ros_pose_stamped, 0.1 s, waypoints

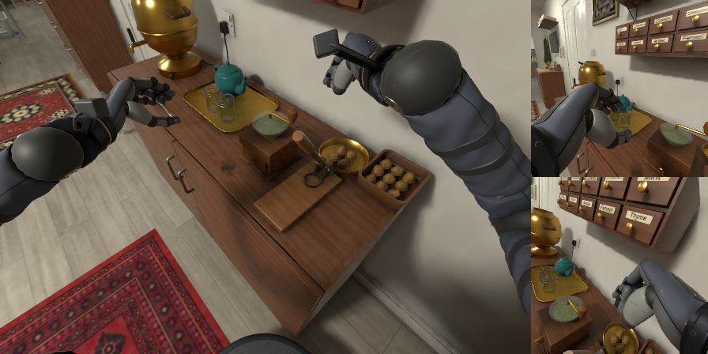R 580 -108 308, 50 31 -81, 87 -18 46, 0, tips 21 44 81, 18 48 125, 6 44 74, -10 40 66, -22 39 60. L 549 206 264, 57 -58 -58, -82 -34 -47, 42, tips 15 -19 124, 21 -75 125, 4 -76 125, -12 -77 122, -27 -79 109. Camera 138 -17 548, 64 5 -77, 6 -100 -2
right_pose: {position: {x: 0.5803, y: -0.1082, z: 0.3084}, orientation: {x: 0.705, y: 0.639, z: 0.301, w: 0.056}}
right_gripper: {position: 0.0000}
right_thumb: {thumb_x: 0.0209, thumb_y: 0.0440, thumb_z: 0.0807}
right_index: {index_x: 0.0175, index_y: 0.0479, index_z: 0.1246}
right_middle: {middle_x: 0.0059, middle_y: 0.0437, middle_z: 0.0742}
right_ring: {ring_x: -0.0102, ring_y: 0.0400, ring_z: 0.0659}
right_little: {little_x: -0.0223, little_y: 0.0388, little_z: 0.0599}
left_pose: {position: {x: 0.5490, y: 0.2059, z: 0.2639}, orientation: {x: 0.679, y: -0.575, z: 0.455, w: 0.040}}
left_gripper: {position: 0.0419}
left_thumb: {thumb_x: 0.0152, thumb_y: -0.0187, thumb_z: 0.1241}
left_index: {index_x: 0.0210, index_y: -0.0755, index_z: 0.1254}
left_middle: {middle_x: 0.0041, middle_y: -0.0757, middle_z: 0.1253}
left_ring: {ring_x: -0.0124, ring_y: -0.0771, ring_z: 0.1217}
left_little: {little_x: -0.0274, little_y: -0.0787, little_z: 0.1090}

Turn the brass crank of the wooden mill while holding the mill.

right_pose: {position: {x: 0.6015, y: -0.0820, z: 0.2903}, orientation: {x: 0.678, y: 0.683, z: 0.259, w: 0.078}}
right_thumb: {thumb_x: 0.0210, thumb_y: 0.0438, thumb_z: 0.0810}
right_index: {index_x: 0.0174, index_y: 0.0487, index_z: 0.1249}
right_middle: {middle_x: 0.0057, middle_y: 0.0438, middle_z: 0.0741}
right_ring: {ring_x: -0.0102, ring_y: 0.0400, ring_z: 0.0658}
right_little: {little_x: -0.0222, little_y: 0.0388, little_z: 0.0599}
left_pose: {position: {x: 0.5609, y: 0.1893, z: 0.2360}, orientation: {x: 0.629, y: -0.627, z: 0.459, w: 0.010}}
left_gripper: {position: 0.0433}
left_thumb: {thumb_x: 0.0153, thumb_y: -0.0177, thumb_z: 0.1242}
left_index: {index_x: 0.0210, index_y: -0.0762, index_z: 0.1254}
left_middle: {middle_x: 0.0041, middle_y: -0.0765, middle_z: 0.1254}
left_ring: {ring_x: -0.0125, ring_y: -0.0769, ring_z: 0.1217}
left_little: {little_x: -0.0274, little_y: -0.0786, little_z: 0.1090}
